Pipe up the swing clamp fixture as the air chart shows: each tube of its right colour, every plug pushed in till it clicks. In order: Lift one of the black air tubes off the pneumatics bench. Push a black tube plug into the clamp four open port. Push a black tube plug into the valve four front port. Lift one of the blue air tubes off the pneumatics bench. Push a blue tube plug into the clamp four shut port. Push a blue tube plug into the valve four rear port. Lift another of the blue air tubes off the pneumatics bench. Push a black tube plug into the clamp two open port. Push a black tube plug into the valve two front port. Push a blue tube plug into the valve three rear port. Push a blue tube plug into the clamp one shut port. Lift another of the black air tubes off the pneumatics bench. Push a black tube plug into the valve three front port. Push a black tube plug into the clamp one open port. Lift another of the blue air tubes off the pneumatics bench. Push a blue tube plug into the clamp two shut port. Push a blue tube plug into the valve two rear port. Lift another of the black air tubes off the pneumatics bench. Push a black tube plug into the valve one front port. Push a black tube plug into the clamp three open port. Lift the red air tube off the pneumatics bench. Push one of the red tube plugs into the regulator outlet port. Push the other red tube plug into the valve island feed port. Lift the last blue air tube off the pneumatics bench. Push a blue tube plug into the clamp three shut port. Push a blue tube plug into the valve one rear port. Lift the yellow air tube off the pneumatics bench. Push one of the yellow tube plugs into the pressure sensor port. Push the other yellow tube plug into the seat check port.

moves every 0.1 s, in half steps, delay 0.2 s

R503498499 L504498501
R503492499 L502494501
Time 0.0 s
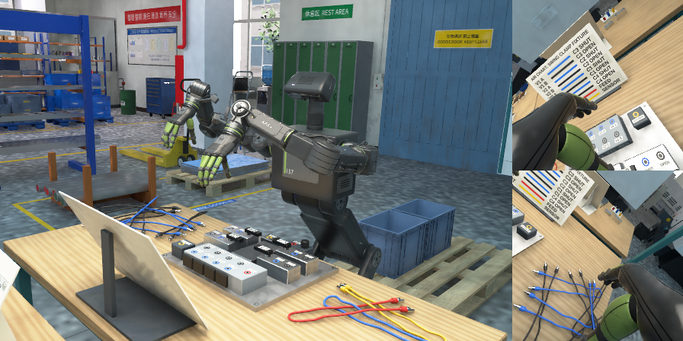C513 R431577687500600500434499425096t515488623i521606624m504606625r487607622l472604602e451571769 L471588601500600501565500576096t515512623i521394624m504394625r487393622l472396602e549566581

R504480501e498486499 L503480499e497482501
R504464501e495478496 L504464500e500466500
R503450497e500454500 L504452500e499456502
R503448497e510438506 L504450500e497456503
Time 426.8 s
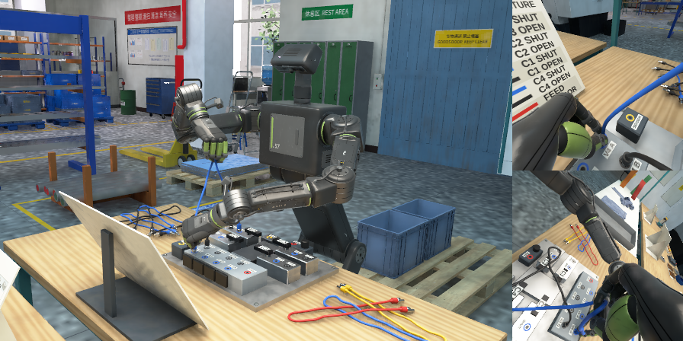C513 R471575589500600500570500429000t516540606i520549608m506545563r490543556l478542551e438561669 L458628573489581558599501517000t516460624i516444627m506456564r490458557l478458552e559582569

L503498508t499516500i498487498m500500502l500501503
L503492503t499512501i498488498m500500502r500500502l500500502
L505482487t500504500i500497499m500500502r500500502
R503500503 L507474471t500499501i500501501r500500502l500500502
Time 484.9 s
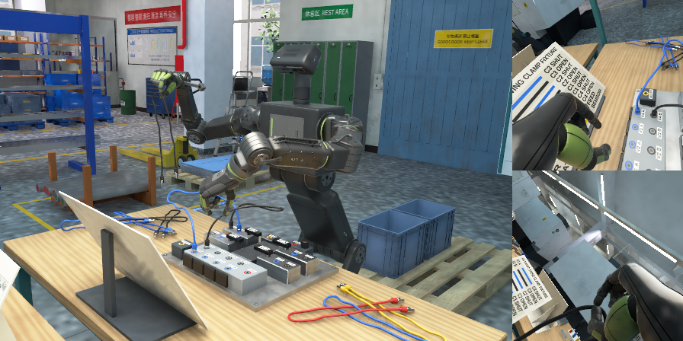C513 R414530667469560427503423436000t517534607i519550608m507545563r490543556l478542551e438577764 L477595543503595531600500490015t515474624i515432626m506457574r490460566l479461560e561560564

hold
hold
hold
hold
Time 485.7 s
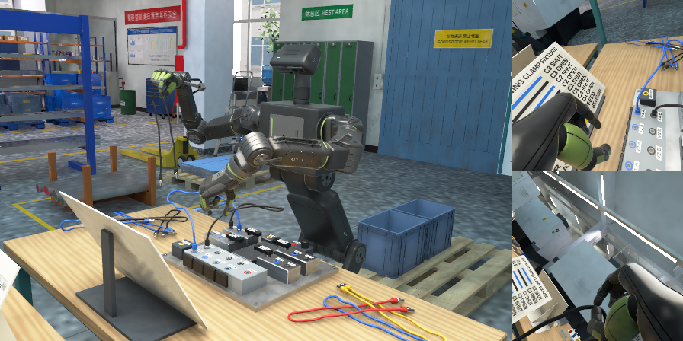C513 R414530667469560427503423436000t517534607i519550608m507545563r490543556l478542551e438577764 L477595543503595531600500490015t515474624i515432626m506457574r490460566l479461560e561560564

hold
hold
hold
hold
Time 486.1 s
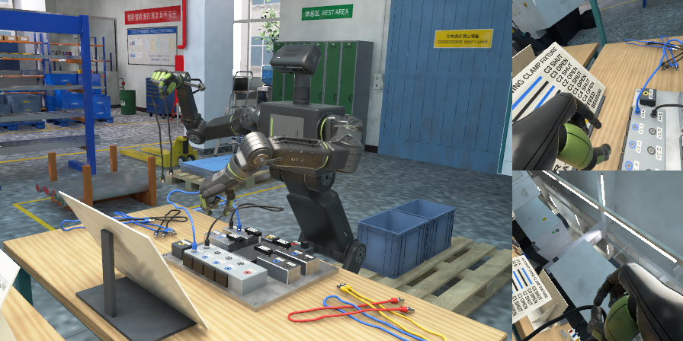C513 R414530667469560427503423436000t517534607i519550608m507545563r490543556l478542551e438577764 L477595543503595531600500490015t515474624i515432626m506457574r490460566l479461560e561560564

hold
hold
hold
hold
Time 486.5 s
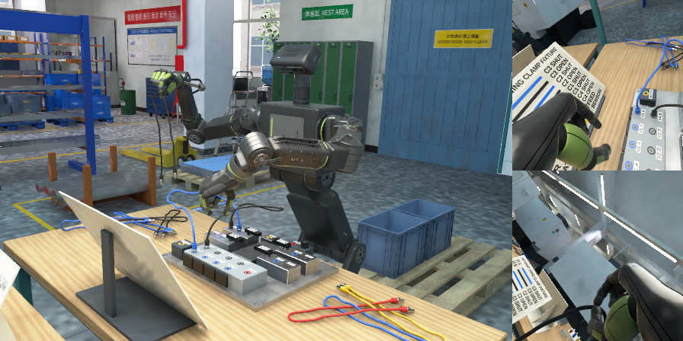C513 R414530667469560427503423436000t517534607i519550608m507545563r490543556l478542551e438577764 L477595543503595531600500490015t515474624i515432626m506457574r490460566l479461560e561560564

hold
hold
hold
hold
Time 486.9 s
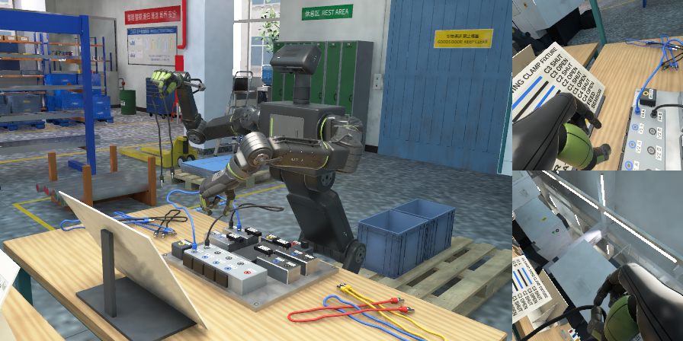C513 R414530667469560427503423436000t517534607i519550608m507545563r490543556l478542551e438577764 L477595543503595531600500490015t515474624i515432626m506457574r490460566l479461560e561560564

hold
hold
hold
hold
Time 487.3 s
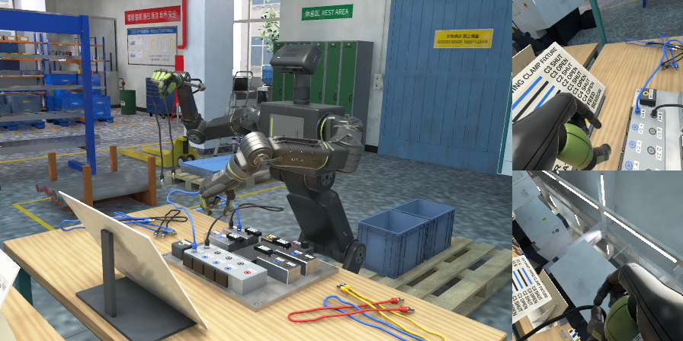C513 R414530667469560427503423436000t517534607i519550608m507545563r490543556l478542551e438577764 L477595543503595531600500490015t515474624i515432626m506457574r490460566l479461560e561560564

hold
hold
hold
hold
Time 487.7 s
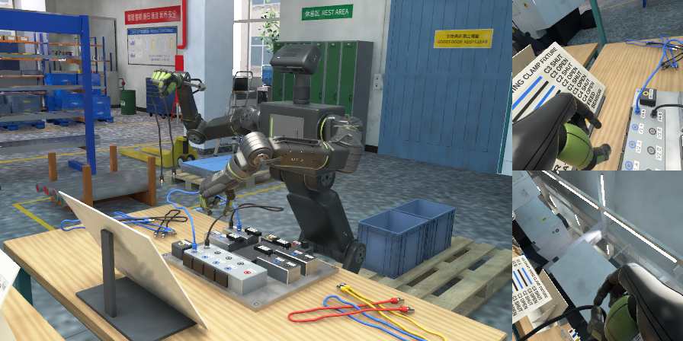C513 R414530667469560427503423436000t517534607i519550608m507545563r490543556l478542551e438577764 L477595543503595531600500490015t515474624i515432626m506457574r490460566l479461560e561560564

hold
hold
hold
hold
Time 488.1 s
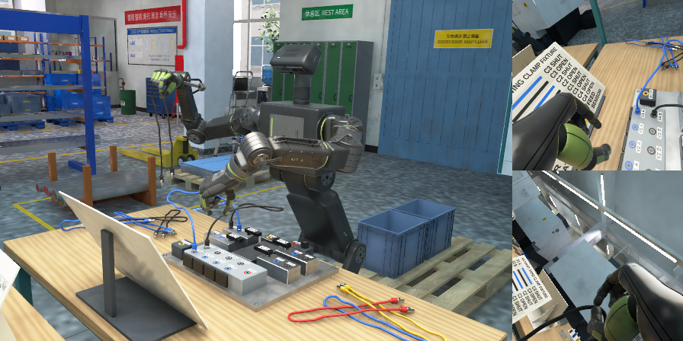C513 R414530667469560427503423436000t517534607i519550608m507545563r490543556l478542551e438577764 L477595543503595531600500490015t515474624i515432626m506457574r490460566l479461560e561560564

hold
hold
hold
hold
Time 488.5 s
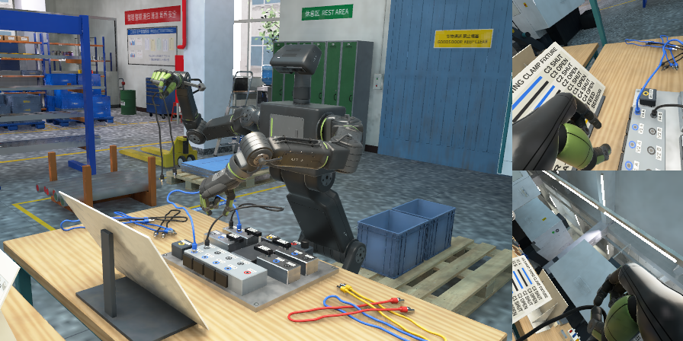C513 R414530667469560427503423436000t517534607i519550608m507545563r490543556l478542551e438577764 L477595543503595531600500490015t515474624i515432626m506457574r490460566l479461560e561560564

hold
hold
hold
hold
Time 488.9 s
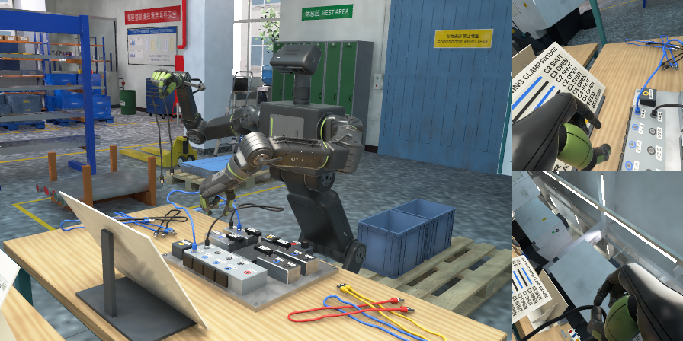C513 R414530667469560427503423436000t517534607i519550608m507545563r490543556l478542551e438577764 L477595543503595531600500490015t515474624i515432626m506457574r490460566l479461560e561560564

hold
hold
hold
hold
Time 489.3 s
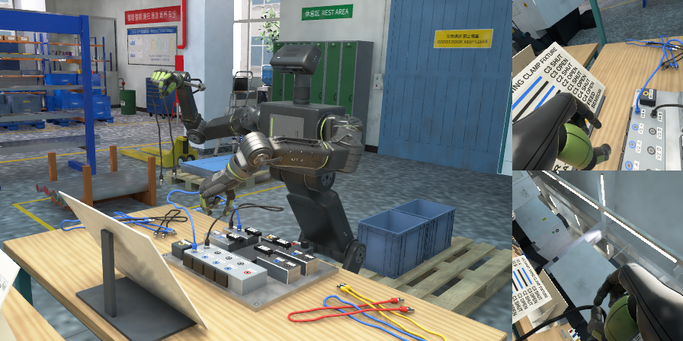C513 R414530667469560427503423436000t517534607i519550608m507545563r490543556l478542551e438577764 L477595543503595531600500490015t515474624i515432626m506457574r490460566l479461560e561560564

hold
hold
hold
hold
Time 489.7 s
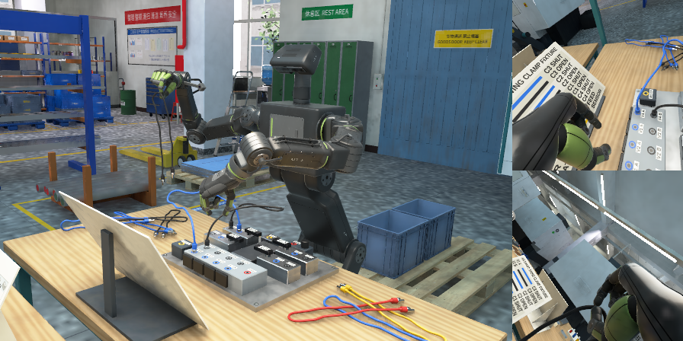C513 R414530667469560427503423436000t517534607i519550608m507545563r490543556l478542551e438577764 L477595543503595531600500490015t515474624i515432626m506457574r490460566l479461560e561560564

hold
hold
hold
hold
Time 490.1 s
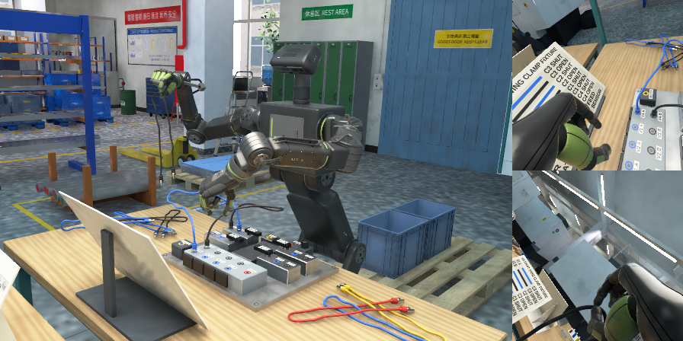C513 R414530667469560427503423436000t517534607i519550608m507545563r490543556l478542551e438577764 L477595543503595531600500490015t515474624i515432626m506457574r490460566l479461560e561560564

hold
hold
hold
hold
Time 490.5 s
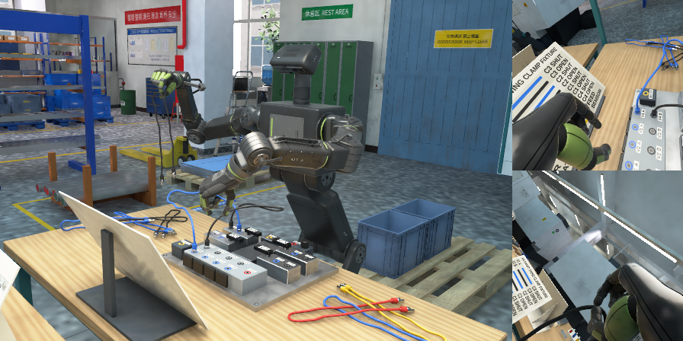C513 R414530667469560427503423436000t517534607i519550608m507545563r490543556l478542551e438577764 L477595543503595531600500490015t515474624i515432626m506457574r490460566l479461560e561560564

hold
hold
hold
hold
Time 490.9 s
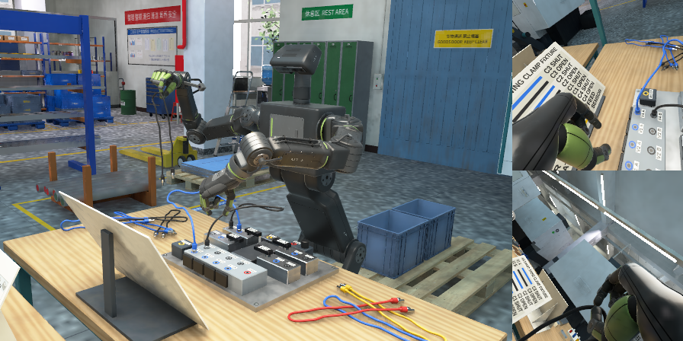C513 R414530667469560427503423436000t517534607i519550608m507545563r490543556l478542551e438577764 L477595543503595531600500490015t515474624i515432626m506457574r490460566l479461560e561560564

hold
hold
hold
hold
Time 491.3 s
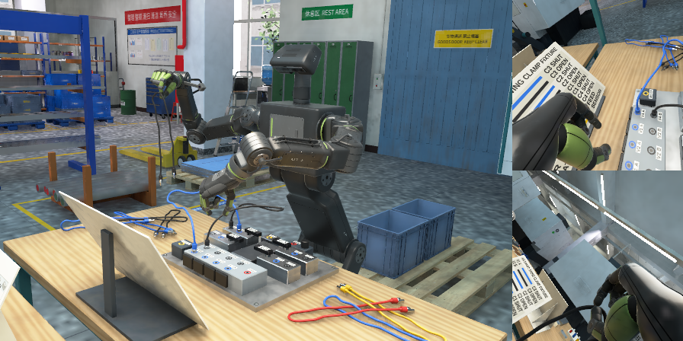C513 R414530667469560427503423436000t517534607i519550608m507545563r490543556l478542551e438577764 L477595543503595531600500490015t515474624i515432626m506457574r490460566l479461560e561560564

hold
hold
hold
hold
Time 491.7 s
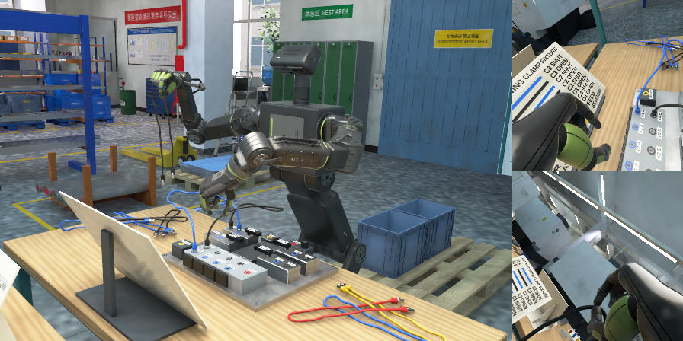C513 R414530667469560427503423436000t517534607i519550608m507545563r490543556l478542551e438577764 L477595543503595531600500490015t515474624i515432626m506457574r490460566l479461560e561560564

hold
hold
hold
hold
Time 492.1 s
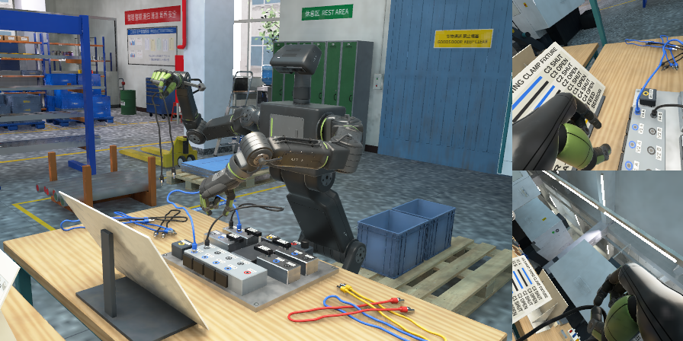C513 R414530667469560427503423436000t517534607i519550608m507545563r490543556l478542551e438577764 L477595543503595531600500490015t515474624i515432626m506457574r490460566l479461560e561560564

hold
hold
hold
hold
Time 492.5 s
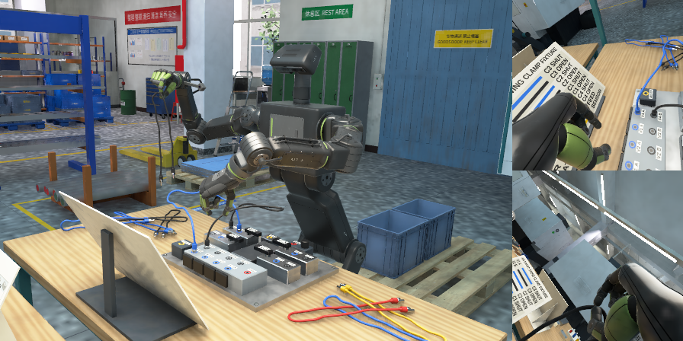C513 R414530667469560427503423436000t517534607i519550608m507545563r490543556l478542551e438577764 L477595543503595531600500490015t515474624i515432626m506457574r490460566l479461560e561560564

hold
hold
hold
hold
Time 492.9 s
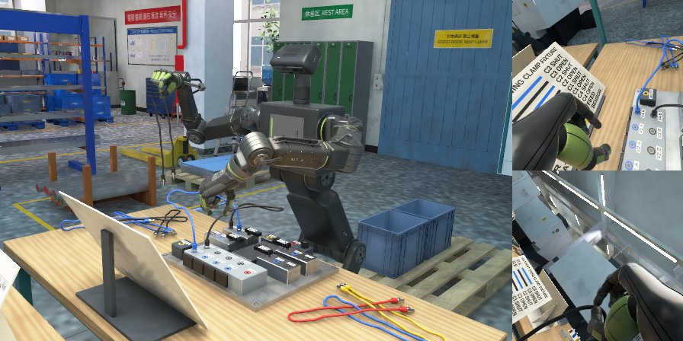C513 R414530667469560427503423436000t517534607i519550608m507545563r490543556l478542551e438577764 L477595543503595531600500490015t515474624i515432626m506457574r490460566l479461560e561560564

hold
hold
hold
hold
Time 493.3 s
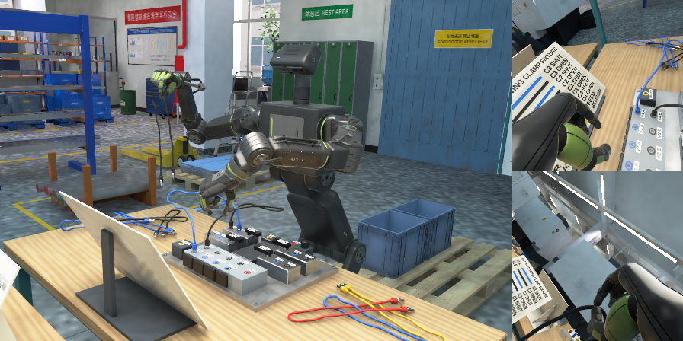C513 R414530667469560427503423436000t517534607i519550608m507545563r490543556l478542551e438577764 L477595543503595531600500490015t515474624i515432626m506457574r490460566l479461560e561560564

hold
hold
hold
hold
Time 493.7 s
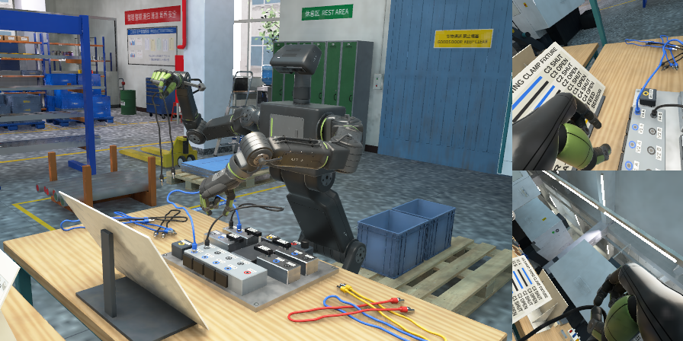C513 R414530667469560427503423436000t517534607i519550608m507545563r490543556l478542551e438577764 L477595543503595531600500490015t515474624i515432626m506457574r490460566l479461560e561560564

hold
hold
hold
hold
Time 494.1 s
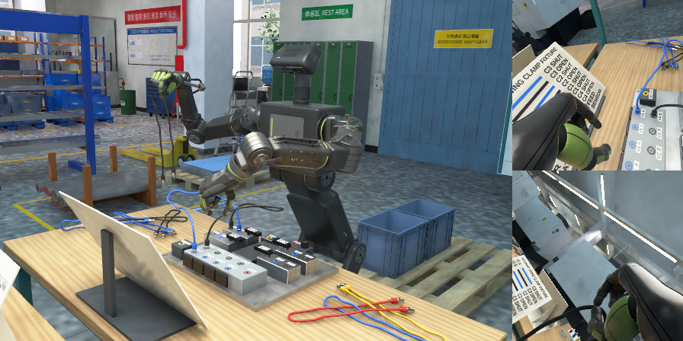C513 R414530667469560427503423436000t517534607i519550608m507545563r490543556l478542551e438577764 L477595543503595531600500490015t515474624i515432626m506457574r490460566l479461560e561560564

hold
hold
hold
hold
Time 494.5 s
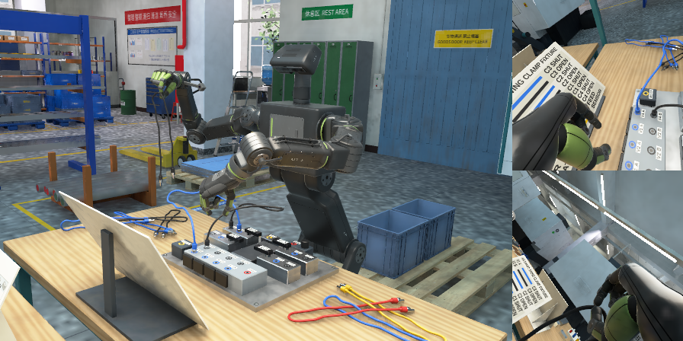C513 R414530667469560427503423436000t517534607i519550608m507545563r490543556l478542551e438577764 L477595543503595531600500490015t515474624i515432626m506457574r490460566l479461560e561560564

hold
hold
hold
hold
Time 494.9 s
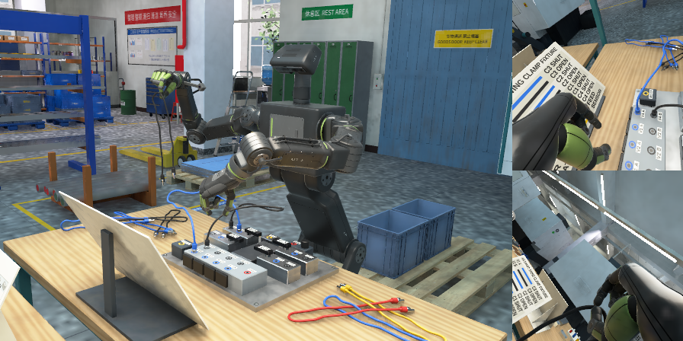C513 R414530667469560427503423436000t517534607i519550608m507545563r490543556l478542551e438577764 L477595543503595531600500490015t515474624i515432626m506457574r490460566l479461560e561560564

hold
hold
hold
hold
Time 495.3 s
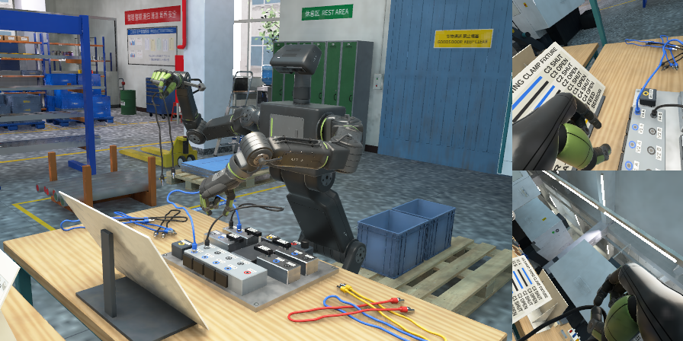C513 R414530667469560427503423436000t517534607i519550608m507545563r490543556l478542551e438577764 L477595543503595531600500490015t515474624i515432626m506457574r490460566l479461560e561560564

hold
hold
hold
hold
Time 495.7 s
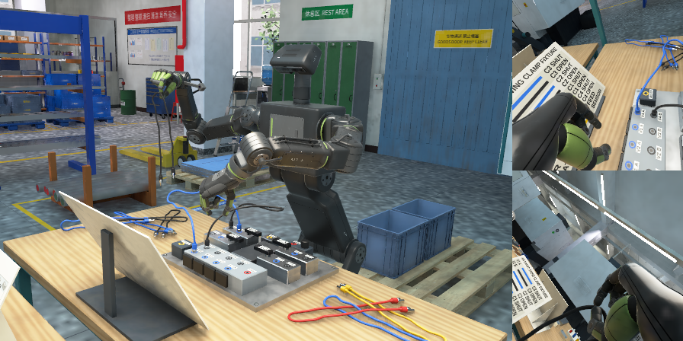C513 R414530667469560427503423436000t517534607i519550608m507545563r490543556l478542551e438577764 L477595543503595531600500490015t515474624i515432626m506457574r490460566l479461560e561560564

hold
hold
hold
hold
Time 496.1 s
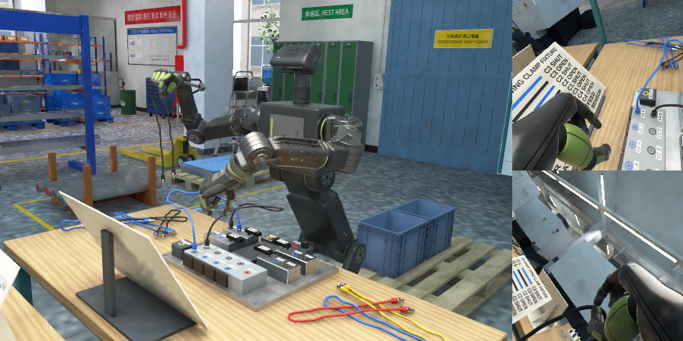C513 R414530667469560427503423436000t517534607i519550608m507545563r490543556l478542551e438577764 L477595543503595531600500490015t515474624i515432626m506457574r490460566l479461560e561560564

hold
hold
hold
hold
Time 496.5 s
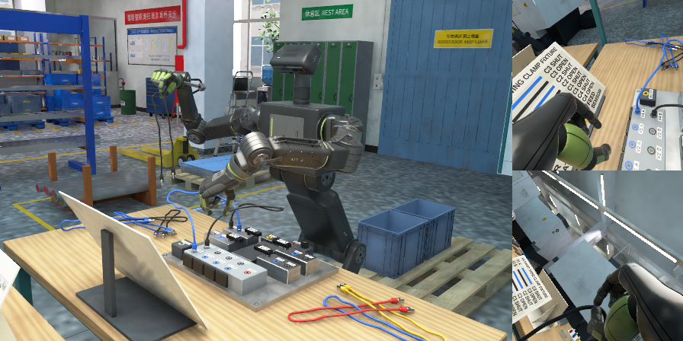C513 R414530667469560427503423436000t517534607i519550608m507545563r490543556l478542551e438577764 L477595543503595531600500490015t515474624i515432626m506457574r490460566l479461560e561560564

hold
hold
hold
hold
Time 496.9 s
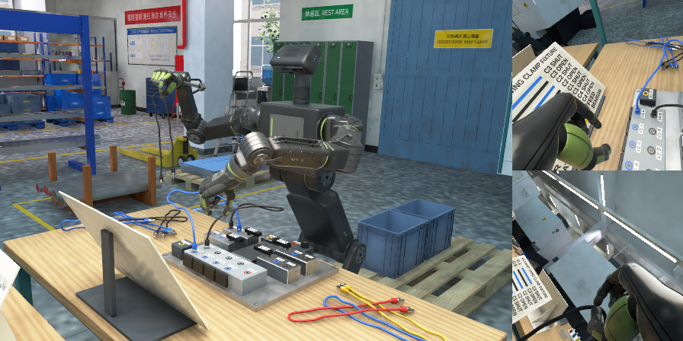C513 R414530667469560427503423436000t517534607i519550608m507545563r490543556l478542551e438577764 L477595543503595531600500490015t515474624i515432626m506457574r490460566l479461560e561560564

hold
hold
hold
hold
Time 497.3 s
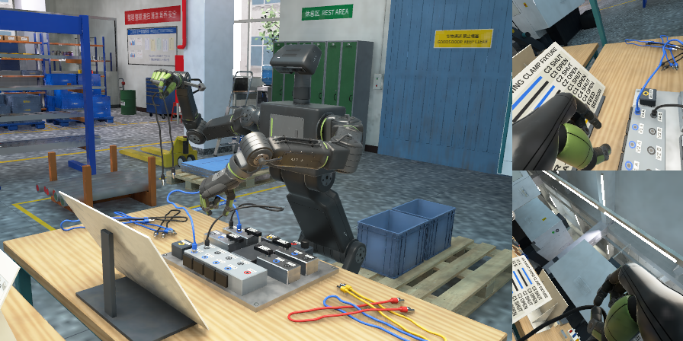C513 R414530667469560427503423436000t517534607i519550608m507545563r490543556l478542551e438577764 L477595543503595531600500490015t515474624i515432626m506457574r490460566l479461560e561560564

hold
hold
hold
hold
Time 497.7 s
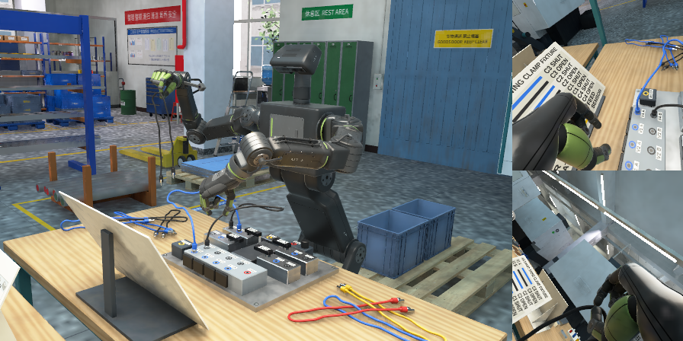C513 R414530667469560427503423436000t517534607i519550608m507545563r490543556l478542551e438577764 L477595543503595531600500490015t515474624i515432626m506457574r490460566l479461560e561560564

hold
hold
hold
hold
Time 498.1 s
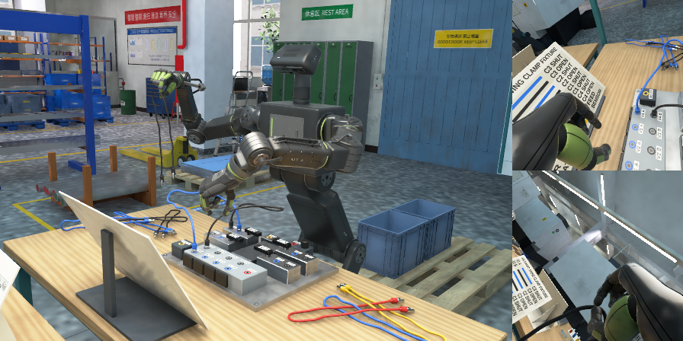C513 R414530667469560427503423436000t517534607i519550608m507545563r490543556l478542551e438577764 L477595543503595531600500490015t515474624i515432626m506457574r490460566l479461560e561560564

hold
R507496481501494498500
R512494464503488497500
R513492460503484497500
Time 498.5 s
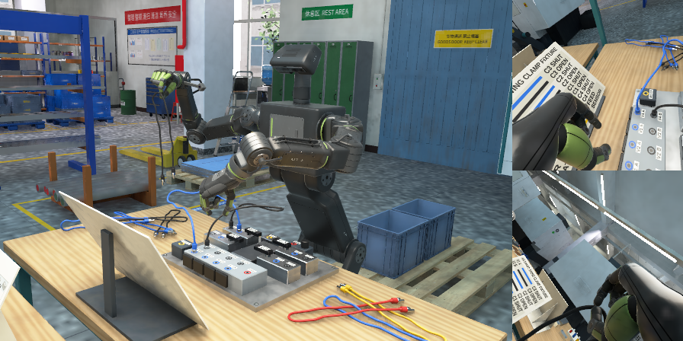C513 R414530666470561426503424436000t517534607i519550608m507545563r490543556l478542551e437575764 L477595543503595531600500490015t515474624i515432626m506457574r490460566l479461560e561560564

R514492463501484496500e491448501
R514492463502486494500e478480474
R522492455504482495500
R530492445504478495500
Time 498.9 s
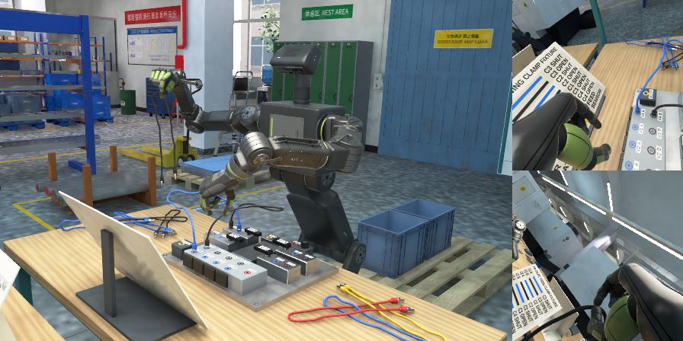C513 R417529657481564425508425434000t517534607i519550608m507545563r490543556l478542551e435565764 L477595543503595531600500490015t515474624i515432626m506457574r490460566l479461560e561560564

R535490443504476495500
R538490446506476496500
R543490450506476496500
R545490451504476495500
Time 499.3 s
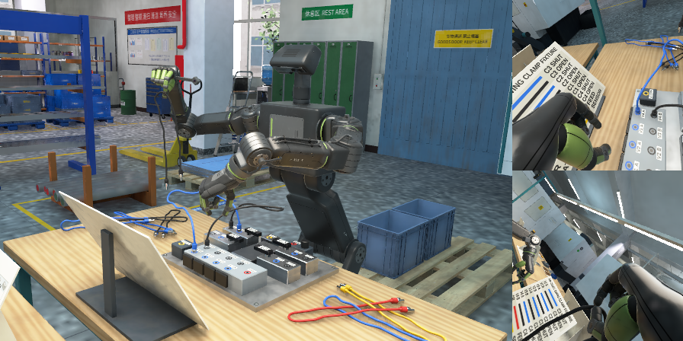C513 R425527643498568427518428433000t517534607i519550608m507545563r490543556l478542551e426569745 L477595543503595531600500490015t515474624i515432626m506457574r490460566l479461560e561560564

R546492453504476495500
R546492453504478495500
R546492453501488496500
R547494456
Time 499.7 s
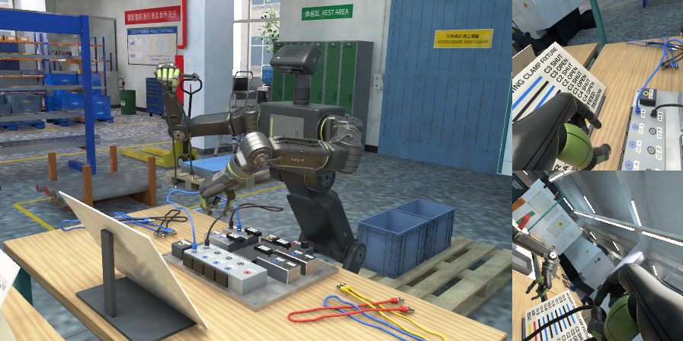C513 R434526634512570430526429434000t517534607i519550608m507545563r490543556l478542551e422568729 L477595543503595531600500490015t515474624i515432626m506457574r490460566l479461560e562560564

R547494461
R545494462
R536494469
R526496478e499490480
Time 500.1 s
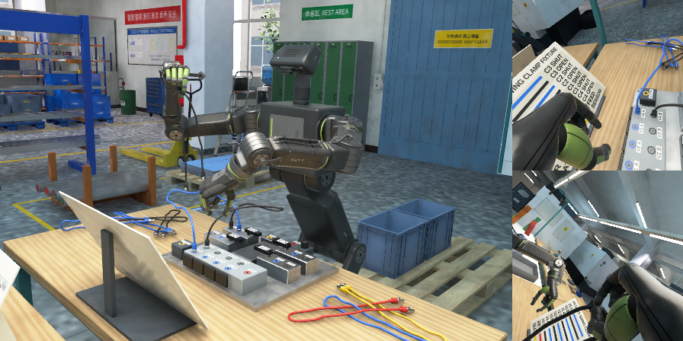C513 R444526624513570430527429434000t517534607i519550608m507545563r490543556l478542551e421567720 L477595543503595531600500490015t515474624i515432626m506457574r490460566l479461560e562560564

R513496490
R504496500
hold
hold
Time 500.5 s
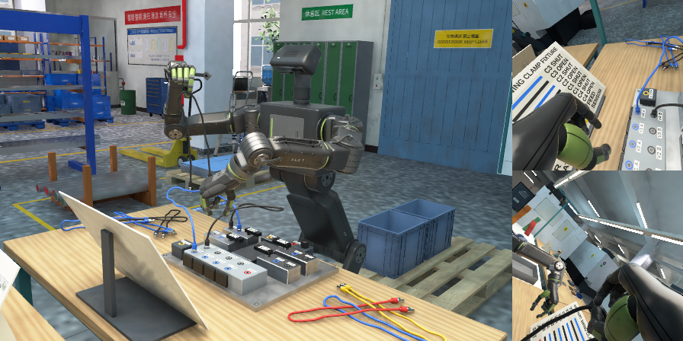C513 R447525620513570430527429435000t517534607i519550608m507545563r490543556l478542551e421565718 L477595543503595531600500490015t515474624i515432626m506457574r490460566l479461560e562560564

hold
hold
R500498504
hold
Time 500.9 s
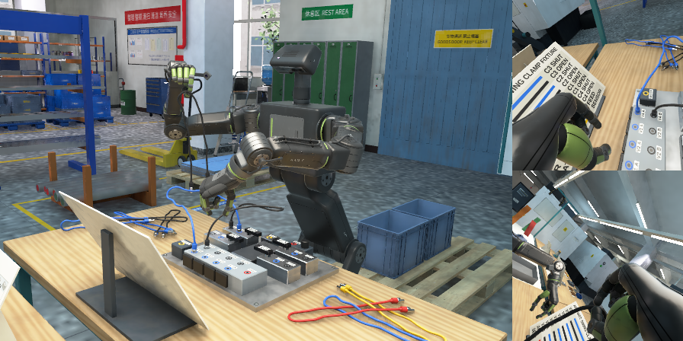C513 R447525621513570430527429435000t517534607i519550608m507545563r490543556l478542551e421565718 L477595543503595531600500490015t515474624i515432626m506457574r490460566l479461560e562560564

hold
hold
hold
hold
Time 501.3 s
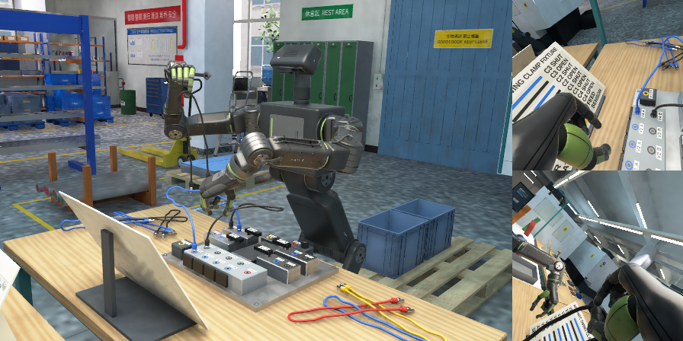C513 R446525621513570430527429435000t517534607i519550608m507545563r490543556l478542551e421565718 L477595543503595531600500490015t515474624i515432626m506457574r490460566l479461560e562560564

hold
hold
hold
hold
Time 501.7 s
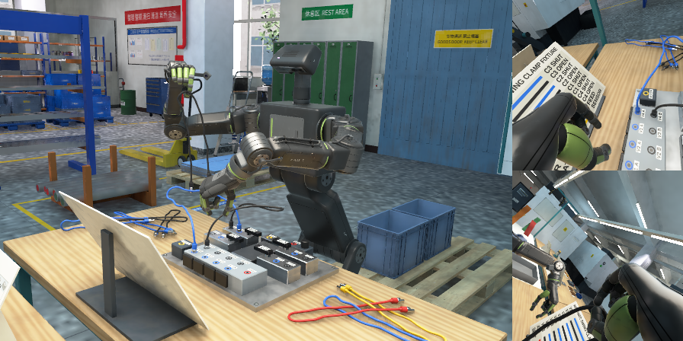C513 R446525621513570430527429435000t517534607i519550608m507545563r490543556l478542551e421565718 L477595543503595531600500490015t515474624i515432626m506457574r490460566l479461560e562560564

hold
hold
hold
hold
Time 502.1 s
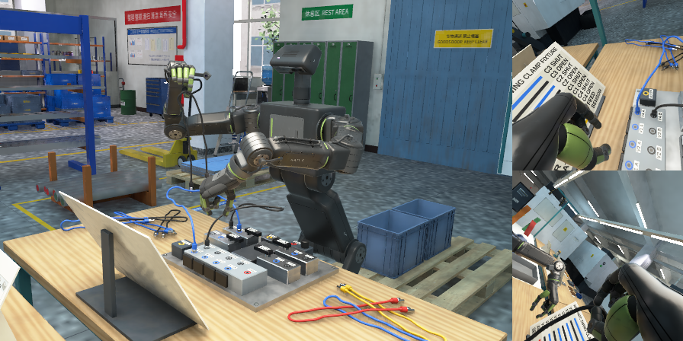C513 R446525621513570430527429435000t517534607i519550608m507545563r490543556l478542551e421565718 L477595543503595531600500490015t515474624i515432626m506457574r490460566l479461560e562560564

hold
hold
hold
hold
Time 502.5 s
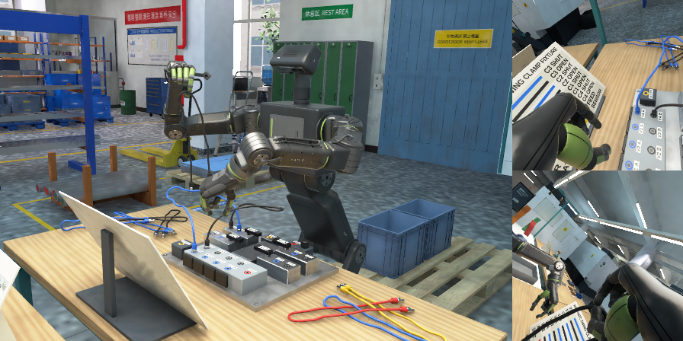C513 R446525621513570430527429435000t517534607i519550608m507545563r490543556l478542551e421565718 L477595543503595531600500490015t515474624i515432626m506457574r490460566l479461560e562560564

hold
hold
hold
R502488501
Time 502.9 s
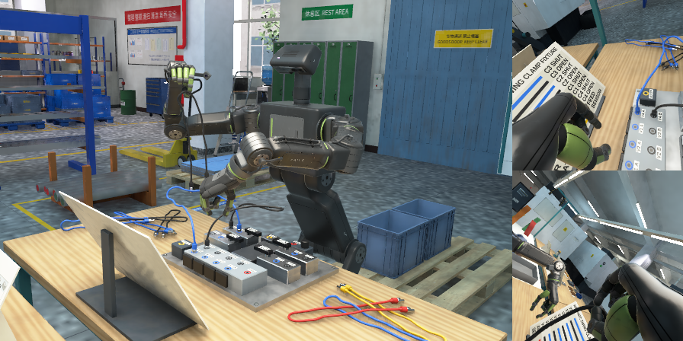C513 R446525621513570430527429435000t517534607i519550608m507545563r490543556l478542551e421565718 L477595543503595531600500490015t515474624i515432626m506457574r490460566l479461560e562560564

R501476498
R500472496
R500472494
R500476489
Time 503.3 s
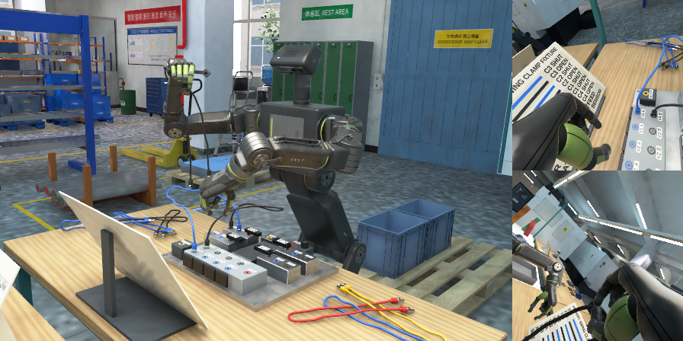C513 R446522620513570430527429435000t517534607i519550608m507545563r490543556l478542551e421563716 L477595543503595531600500490015t515474624i515432626m506457574r490460566l479461560e562560564

R500480483
R500486478
R500492477
R500496478
